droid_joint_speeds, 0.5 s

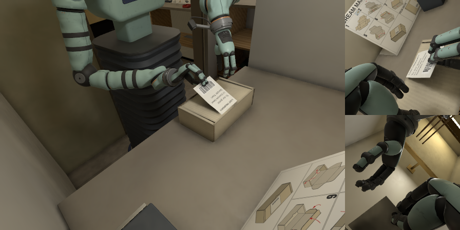R joints 0 17 -36 101 59 51 -81, 463 -141 964, 95 -5 -31, 31 -1 95, 0, tips 13 34 103, 17 42 104, 4 41 105. L joints 67 22 -65 91 65 -82 73, 483 -64 975, -3 2 -100, -85 52 4, 30, tips 13 -18 104, 17 -61 105, 4 -61 105. Torso joints 335. Base. Camera 775 -571 1286, -57 52 -63, 74 66 -12

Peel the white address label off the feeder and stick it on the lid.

[-0.03, 0.01, -0.07, -0.12, -0.17, 0.13, 0.13, 1.00, 0.001, -0.001, 0.002, 0.000, 0.000, 0.000, 0.000, 0.003, 0.003, 0.19, -0.47, 0.05, -1.08, 0.47, 0.55, -1.53, 0.63, 0.000, 0.000, 0.000, 0.000, 0.000, 0.000, 0.000, 0.000, 0.000, 0.000, 0.000, 0.000, 0.000]
